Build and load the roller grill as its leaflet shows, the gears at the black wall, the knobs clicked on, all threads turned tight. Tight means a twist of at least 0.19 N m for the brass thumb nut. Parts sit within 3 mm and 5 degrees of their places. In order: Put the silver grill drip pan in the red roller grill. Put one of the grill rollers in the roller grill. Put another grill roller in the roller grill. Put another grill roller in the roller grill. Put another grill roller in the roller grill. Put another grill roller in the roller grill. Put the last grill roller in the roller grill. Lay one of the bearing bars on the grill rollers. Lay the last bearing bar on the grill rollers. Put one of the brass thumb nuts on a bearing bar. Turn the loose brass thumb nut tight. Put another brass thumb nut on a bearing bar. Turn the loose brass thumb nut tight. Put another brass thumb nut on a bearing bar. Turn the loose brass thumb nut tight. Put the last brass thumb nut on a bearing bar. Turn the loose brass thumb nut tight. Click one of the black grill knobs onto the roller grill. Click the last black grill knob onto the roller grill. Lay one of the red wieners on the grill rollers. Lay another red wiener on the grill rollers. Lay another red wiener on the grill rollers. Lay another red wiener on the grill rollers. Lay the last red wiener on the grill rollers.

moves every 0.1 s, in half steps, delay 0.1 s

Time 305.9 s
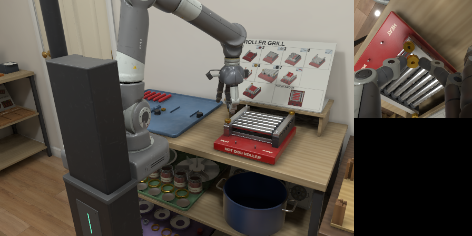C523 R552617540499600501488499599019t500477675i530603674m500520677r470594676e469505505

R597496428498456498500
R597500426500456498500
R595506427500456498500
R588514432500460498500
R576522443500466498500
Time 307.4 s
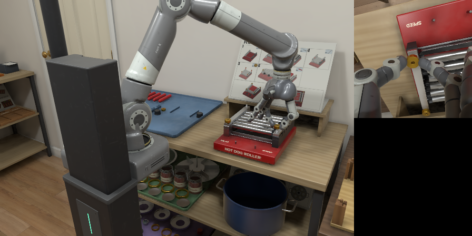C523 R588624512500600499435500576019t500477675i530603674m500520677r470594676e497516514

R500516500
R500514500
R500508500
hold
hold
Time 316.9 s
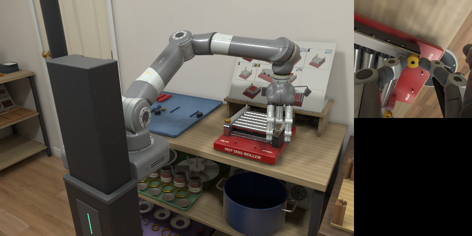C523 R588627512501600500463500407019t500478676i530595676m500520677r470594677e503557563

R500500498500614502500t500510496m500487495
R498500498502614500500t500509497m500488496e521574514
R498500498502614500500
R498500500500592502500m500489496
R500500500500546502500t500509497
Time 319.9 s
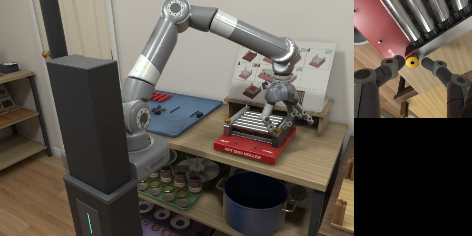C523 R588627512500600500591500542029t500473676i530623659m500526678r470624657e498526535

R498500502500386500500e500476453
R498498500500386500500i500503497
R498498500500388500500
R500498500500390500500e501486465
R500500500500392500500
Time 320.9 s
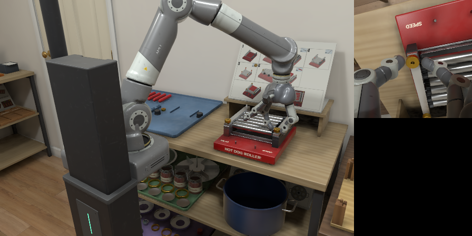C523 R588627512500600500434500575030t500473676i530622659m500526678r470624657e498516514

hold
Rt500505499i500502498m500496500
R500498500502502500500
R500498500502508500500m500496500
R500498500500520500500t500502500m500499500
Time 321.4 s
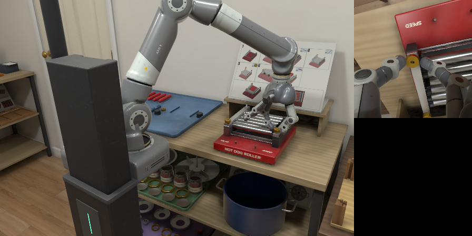C523 R588627512500600500436500577024t500476676i530621660m500523678r470624657e498516514

R500500502500538500500t500507498i500501499m500490497r500497503e500504518
R500500502500570500500t500514495i500497502m500481492r500493506
R498500500500596502500t500517493i500494505m500476490r500493506
R500500500500608502500t500515494i500493506m500480492r500492506
R500500500500610500500t500516494i500495504r500492506e499516541
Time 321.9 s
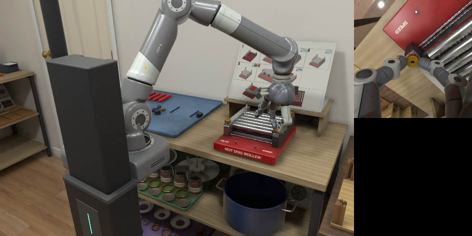C523 R588627512500600500492500600018t500478675i530615666m500519677r470618662e498518519

R500500500500612500500t500515495i500495503r500492506
R500500502500612500500i500496503r500492505
R500498502500612500500i500496502m500481493r500492505e498524547
R500500500500614500500t500514495i500495503m500482493r500493504
R500500502500614500500i500497502r500492504
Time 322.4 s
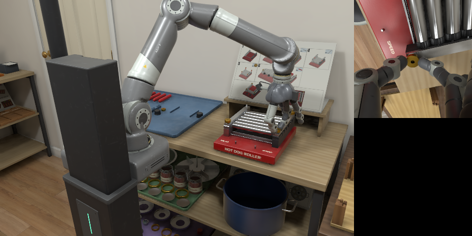C523 R588627512500600500590500544018t500478676i530607671m500519677r470606671e498524534

R500500500500614500500t500513496i500495503m500484494e504538556
R500500500500614500500t500512496i500496502r500494503
R500500500500614500500i500498501m500485495r500494503
R502500500500614502500t500511496i500499501m500486495e510556557
R502500500500614502500t500510496i500498501m500487495
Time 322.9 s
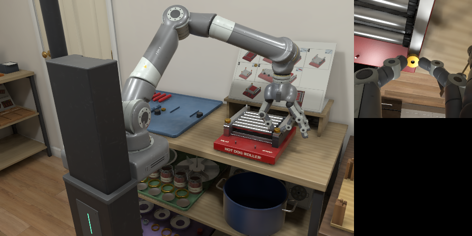C523 R588627511500600500580500440019t500478676i530603673m500520677r470596676e500537549

R502500500500614500500t500510497i500499500m500488496
R500500498500614500500t500509497i500501499m500489496e512568548
R500500498500614500500i500499500
R500500500500614500500t500508497i500497501m500490496
R500500498500614500500e520576535
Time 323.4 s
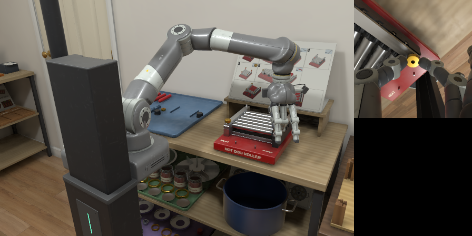C523 R588627512500600500493500400019t500478676i530601674m500520677r470595676e502551560

R500502498500614502500i500496502
R500500498500614502500i500496502
R500500498500616500500e524576515
R500500498500614500500t500509497m500488496
R500500498500606500500m500487496
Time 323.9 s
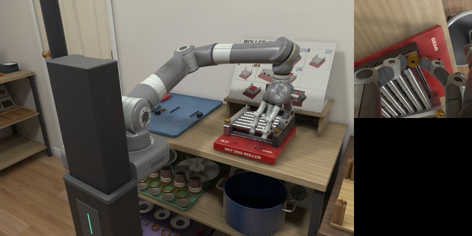C523 R588627512500600500408500461019t500478676i530596676m500520677r470595676e507572567

R500500498502566502500
hold
R498500498500502500500m500488496
Rt500508497m500489496
Rm500490496
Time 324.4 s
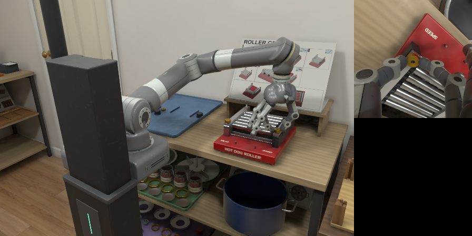C523 R588627512500600500400500500019t500478676i530595676m500520678r470595676e510581568

Rt500506498m500493497
R500500500500496500500t500502499m500498499
R500500500500494500500t500499500m500501500
R500500500500484500500t500498500m500502500e498496500
R500500500500468500500t500497500m500503500
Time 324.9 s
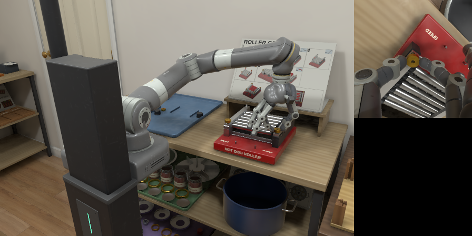C523 R588627512500600500400500496022t500476676i530595676m500521677r470595676e510581568

R500500500500434500500t500497500m500503500
R500500500500402500500t500497500i500502499r500502499
R500498500500388500500i500515492r500515492e481428486
R500498498500384500500i500517491r500517491
R500500498500386500500i500516490m500501500r500516490
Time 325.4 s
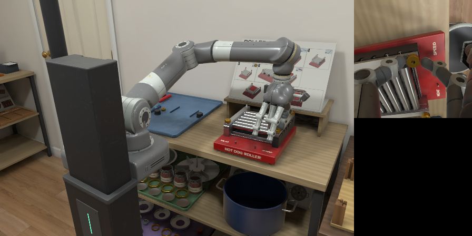C523 R588627512500600501433500426029t500473676i530603673m500525678r470603673e507568566

R500498500500386498500i500513491r500514490e480428474
R500498502500386498500i500510492r500512491
R500500502500386498500i500510492r500510492
R502498498500386498500e487436458
R500498498500388500500r500503497
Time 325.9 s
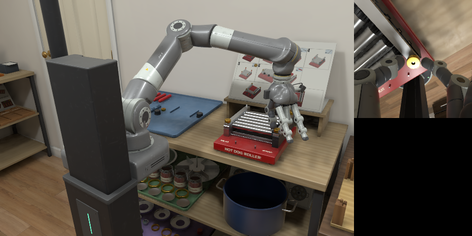C523 R588627512500600501547501411030t500472676i530622660m500525678r470623659e501543555

R500500502498388500500i500503497
R500498502500386498500e491444449
R500498502500386498500
R500500500500388500500i500503497
R500500500500388500500i500504496e497462446
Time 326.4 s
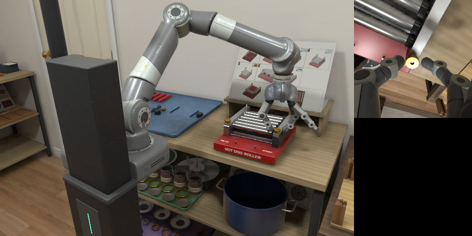C523 R589627512500600500600500490030t500472676i530621660m500525678r470624657e499531543

R500498500500386500500
R498498502500386500500
R500498500500386498500i500503497e498474453
R500500500500386498500
R498500502500388500500
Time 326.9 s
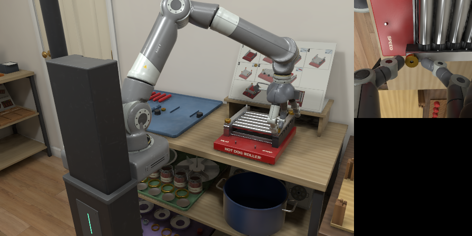C523 R589627512500600500554500584030t500472676i530621660m500525678r470624657e498521528

R498500500500390500500
R500500498500392500500i500503497e502488469
R498498500500392500500
R498500500500394500500
R500500498500430500500i500503497
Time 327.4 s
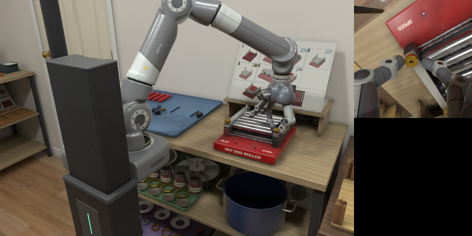C523 R588627512500600500453500588030t500472676i530620661m500525678r470624657e498517517

R500500500500474500500
Ri500503497
Ri500503497
Rt500503500i500506494m500499501
R500500498500502500500t500505500m500496501
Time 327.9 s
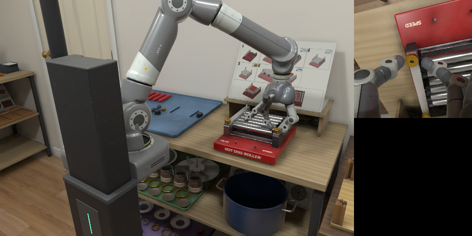C523 R588627512500600500435500576030t500472676i530618663m500525678r470624657e499516514

R499500496500506500500t500505500m500496500
R500500498500514500500t500502499m500497499
R498500500500526500500t500507497i500503497m500488495r500496504
R498500500500558500500t500512496i500499501m500482493r500493506
R500500500500590500500t500516494i500495504m500478491r500493506e498508531
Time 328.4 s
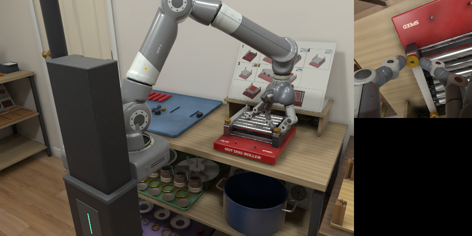C523 R588627512500600500449500586021t500476676i530618663m500520677r470623658e498517515

R500498500500606500500t500519492i500494504m500474488r500492506
R500498500500610500500i500494505m500475489r500492506
R500498500500610500500t500519493i500494504m500475489r500492506e499516541
R500498500500612500500t500518493i500492505r500492505
R500498500500614500500t500517494r500492505
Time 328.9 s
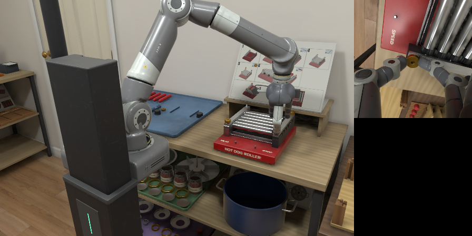C523 R588627512500600500546500589019t500478675i530610669m500519677r470611668e498520524

R502498500500614500500i500494503m500476490r500492505e500528549
R502498500500614500500i500495503r500492505
R500498500500614500500t500516494i500495502m500477491r500493504e501536555
R500498498500614500500i500495502m500478491r500496502
R500498498500612500500t500515494m500479491
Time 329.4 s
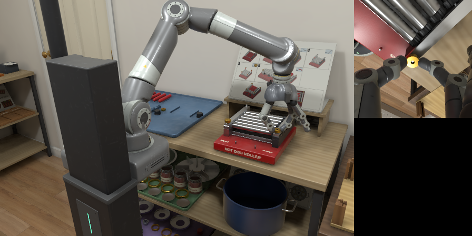C523 R588627512500600500600500498019t500477675i530600674m500519677r470600675e498527538

R500498498500614500500t500514495i500496502m500480492r500499500e508550558
R500498498500614500500m500481492r500498500
R500500498500614500500t500513495i500497501m500482493r500498501e511562553
R500498498500614500500r500497501
R500498498500614502500m500483493e515568544
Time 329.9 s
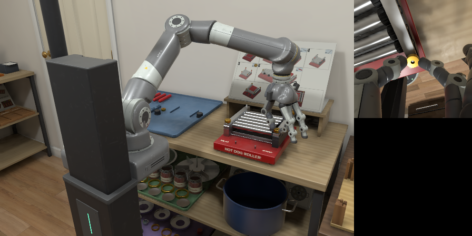C523 R588627511500600500544500410019t500477675i530595676m500520677r470597675e500542554

R500498498500614500500t500512496
R500500498500612500500
R498500498500614500500e519574531
R500500498500614502500m500484494
R498500498500614502500e521576520
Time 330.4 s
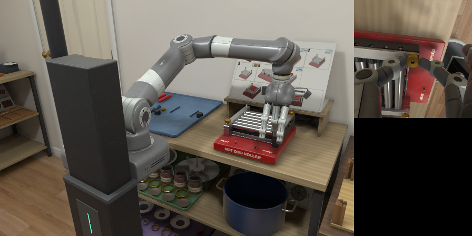C523 R588627512500600500440500420019t500477675i530594676m500520677r470595676e504561565

R498498498500614500500t500511496
R498498498500614500500m500485494
R500500498500584502500
R500500498502536502500m500486495
hold
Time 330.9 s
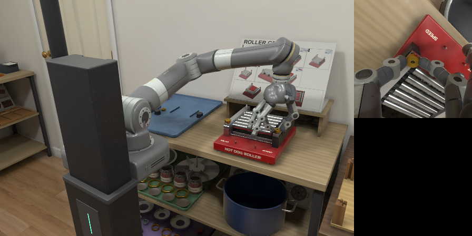C523 R588627512500600500400500500019t500477675i530594676m500520677r470595676e510580568

Rt500509497m500488496
hold
R498498500498498500500t500504499m500494498
R500498502498496500500t500499500m500499500
R500500502500488500500t500498500m500502500e500500500
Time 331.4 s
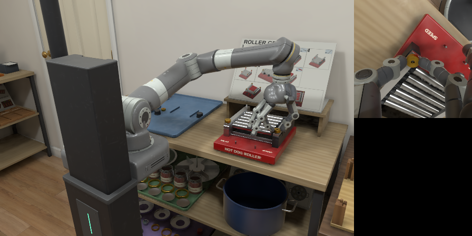C523 R588627512500600500400500499020t500477676i530594676m500520678r470595676e510580568

R500500500502476500500t500497500m500503500
R500500500500448500500t500497500
R500500500500412500500
R500498500500392500500i500513494m500502500r500512494e481430488
R500498498500386500500t500499500i500517491r500520489
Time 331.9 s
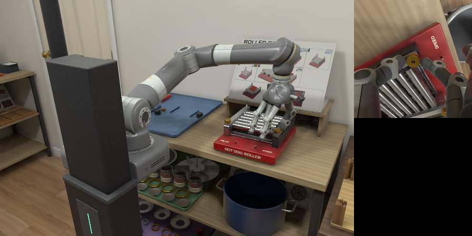C523 R588627512500600501414500449027t500473676i530595676m500524678r470595676e508573567

R500500500500386498500i500517490r500519489
R500498500500386498500i500516489m500501500r500516489e480430476
R500498500500386498500i500513490r500511491
R502500500500386500500i500510492r500508493
R500498500498388500500i500506495r500505495
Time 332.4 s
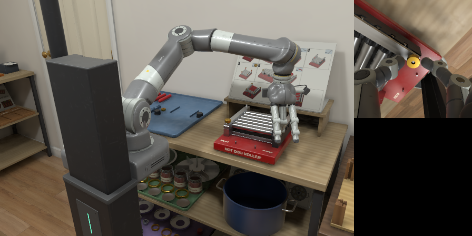C523 R588627512500600501506501400029t500473676i530619661m500525678r470620661e503552560

R500498500500388498500r500503497e487438458
R500498500500386498500i500502498
R500500500500386500500
R500500502500388500500r500501500e493450446
R500498502500388498500
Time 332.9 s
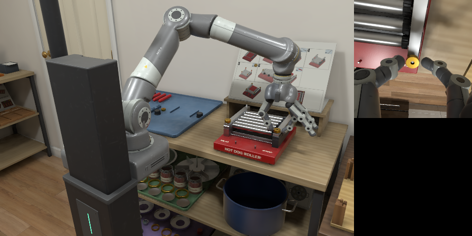C523 R589627512500600501592501460029t500473676i530624657m500525678r470624657e500534547

R500498502500386500500
R500498500500386500500e499464447
R500500500500388500500
R498500502500388500500
R500498500500386498500e499478455
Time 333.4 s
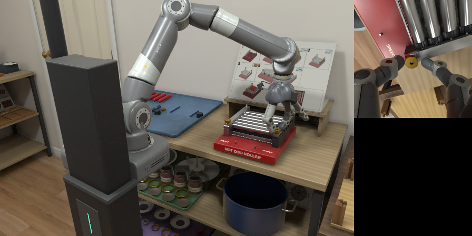C523 R589627512499600500577500564030t500472676i530624657m500525678r470625657e498523532

R500498498500386498500
R498500500500388500500
R498500500500390500500
R500500500500392500500e502490471
R498500500500392500500
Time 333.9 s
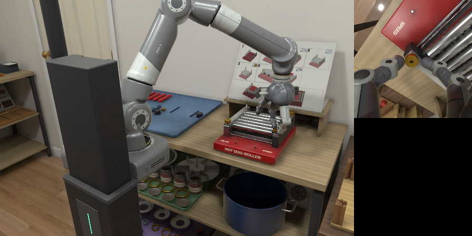C523 R588627512500600500480500598030t500472676i530624657m500525678r470625657e498518519

R500500500500414500500
R500500498500458500500
R500500500500490500500
hold
hold
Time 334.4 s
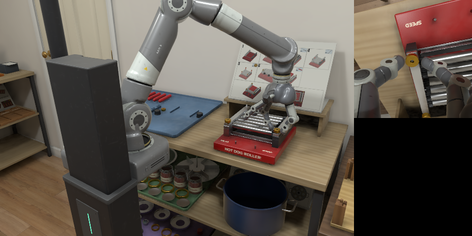C523 R588627512500600500435500576030t500472676i530624657m500525678r470625657e499516514

R500500498500504500500t500505500m500495500
R498500498500506500500
R498500498500516500500
R500498500500532500500t500506498i500499502m500492497r500499501
R500500500500564502500t500511495i500496504m500484493r500495504
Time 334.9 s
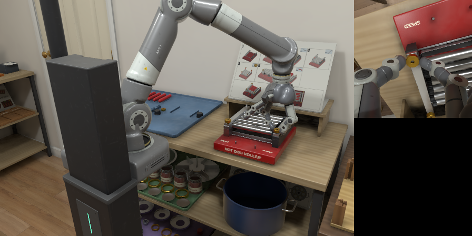C523 R588627512500600500442500582023t500475676i530624657m500522678r470625657e498516515

R500500500500594502500t500515494i500493506m500479491r500491508e498510531
R500500500500608500500i500493506
R500500502500610500500t500517493i500492506m500475489r500492506
R502500500500610500500i500492506r500492506e499516541
R502498500500612500500t500518493i500492506m500475489r500492506
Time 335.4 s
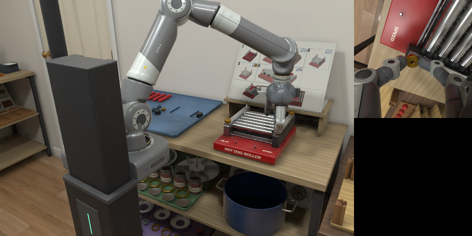C523 R588627512500600501531500595018t500477675i530616664m500519677r470614666e498519522

R500498500500614500500i500492505r500492505
R500500500500614500500i500492505r500496503e501526551
R502500500500614500500t500517494i500492505m500476490
R502502500500614500500t500516494i500492505m500477490r500498501
R500502498500612500500t500515495i500493504m500478491r500500499e504542556
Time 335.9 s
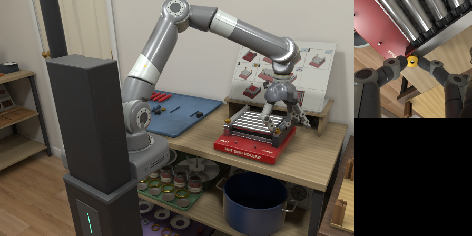C523 R589627512500600500599500516017t500478675i530604672m500518676r470608671e498525535

R500502498500614502500i500496502m500479492
R500504498500614500500t500514495m500480492
R500504498500614500500t500511496i500499500m500483493e508558558
R500504498500614502500t500507498m500489496r500507495
R500508500500614502500t500503499i500501499m500497499r500509494
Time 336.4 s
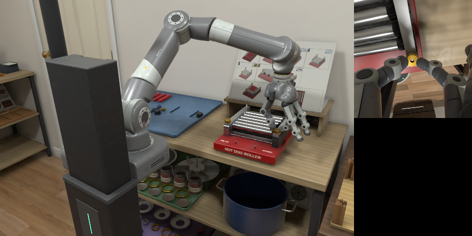C523 R588626511500600500550500413009t500482674i530598675m500514675r470602674e500541553

R498510500500614502500t500499501i500506497m500501501r500511493e515574550
R498510500500614502500t500500501i500507496m500500501r500511493e518580545
R498510500500614502500t500501500i500504498m500498500r500507495e520578537
R498510500500614502500m500499501e519580533
R498510500500614502500m500498501r500502498
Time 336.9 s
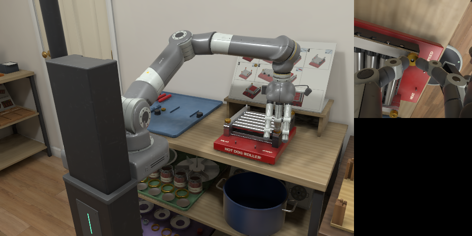C523 R588626511501600500455500411010t500481674i530604672m500515675r470610669e504557563

R498510500500614502500r500503498
R500512500500614502500t500500501i500499500m500500501
R500512502502612502500t500499501i500501499m500502501r500505496e526580509
R500512500502576502500i500505497m500503501r500505496
R500512500500528502500t500498501i500508496r500505496
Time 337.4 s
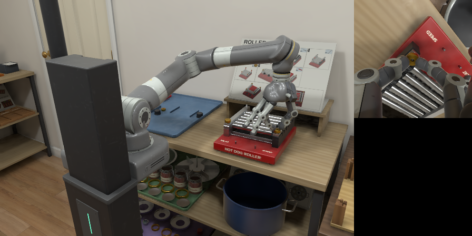C523 R588626512501600500400501495010t500481675i530604672m500515676r470611668e509578568

Ri500509495m500503502r500508494
Ri500507495m500503502r500509493
Ri500505496r500505496
Rt500497500i500505496m500505502r500505496
Rt500494501i500508494m500508503r500505496
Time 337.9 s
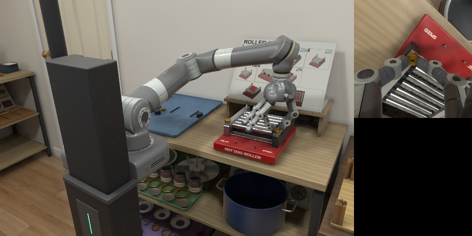C523 R588626512500600500400500500011t500481675i530615665m500515675r470615665e510580568

Rt500492501i500509493m500510503
Ri500507494m500510503r500505496
Rm500508501r500505495
Rm500503500
Ri500503497m500501500r500504496
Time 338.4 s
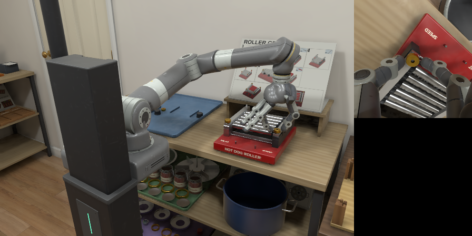C523 R588627512500600500400500500030t500473676i530622659m500526678r470621661e510581568

Rr500503497
R500502500501500506500r500503497
R502502500501500512500
R504506499499500515500r500503497
R502508500501500512500r500503497
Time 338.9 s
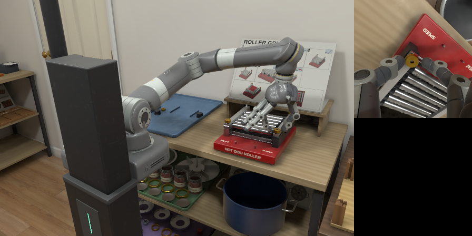C523 R588628512494600500400494500030t500472676i530622659m500526678r470618663e512579566

R500508500500500508500r500503497
hold
hold
hold
Rt500505500i500502498m500495500r500509492
R502500502
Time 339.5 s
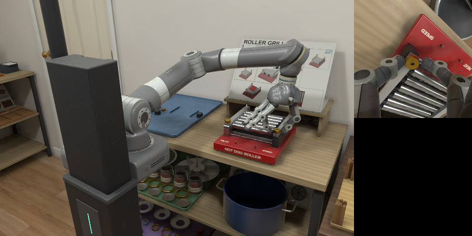C523 R588629512489599500401489500030t500472676i530622659m500526678r470616665e514578564

Rt500505500m500495500
Rt500500499i500503497m500495500
Rt500501500m500499500
Rt500511496i500502498m500484494r500503497
Rt500522492i500498501m500470486r500499500
Rt500529487i500495504m500460478r500496504
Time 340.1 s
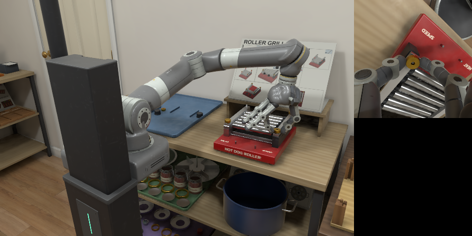C523 R588629512489599500401489500021t500476676i530621661m500520678r470620661e514578564

Ri500493505r500494504
Ri500495504m500460478r500495504
Ri500497502r500493505
Ri500499500r500492505
R498498500r500495503
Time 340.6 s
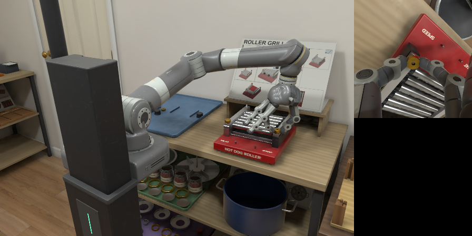C523 R589629512489599500401489500017t500479675i530609670m500519678r470612668e514578564

Ri500501499r500497502
Rr500496502
hold
hold
R498498500500518500500r500497501
R498498500500530500500r500496502
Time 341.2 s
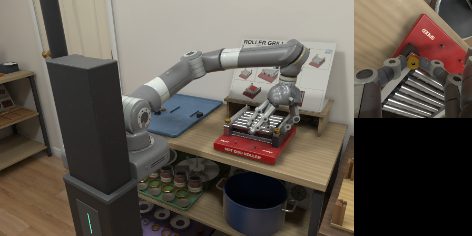C523 R588629512489599500401489500017t500479675i530603673m500519678r470602673e514578564

R498498500500522500500
Rr500496502
hold
hold
R498498500500518500500
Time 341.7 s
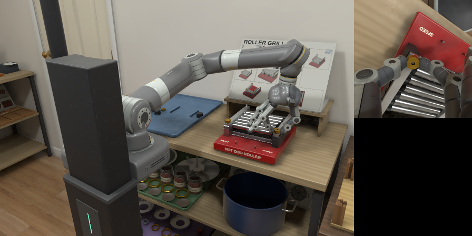C523 R588629512489599501402489514018t500478675i530603673m500519678r470597676e515580564

R498498500500532500500
R498498500500524500500r500498500
hold
hold
R498498500500520502500
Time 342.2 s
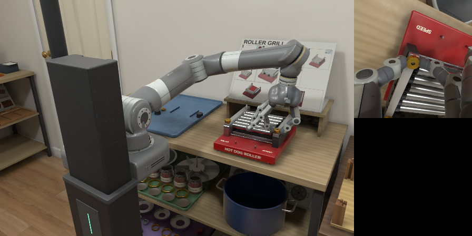C523 R588629512490599503405489528017t500478675i530603673m500519678r470594676e516582564

R498498500500532502500
R498498500500524500500
hold
hold
R498498500500518500500
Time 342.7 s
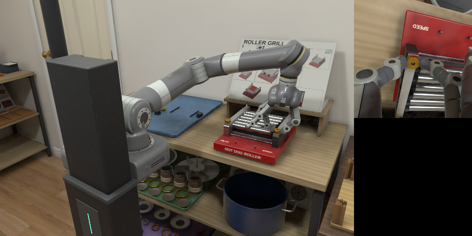C523 R588629512490599505410489542017t500478675i530603673m500519678r470594676e517584564

R498498500500530500500e498496500
R498498500500522500500
hold
hold
R498498500500520502500
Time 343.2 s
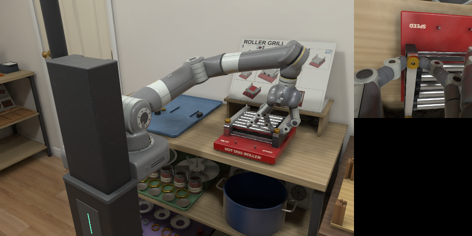C523 R588629512491599506417490554018t500478675i530603673m500519678r470594676e517583564

R498498500500532502500e500502500
R498498502500524500500
hold
hold
R498498500502518500500e500498500
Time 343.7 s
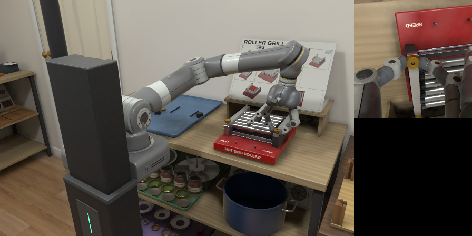C523 R588629512492599507426489566018t500478675i530603673m500519678r470594676e517584564

R498498500502532500500e498492500
R498498500500524500500
R498498502
hold
hold
R498498502500520502500
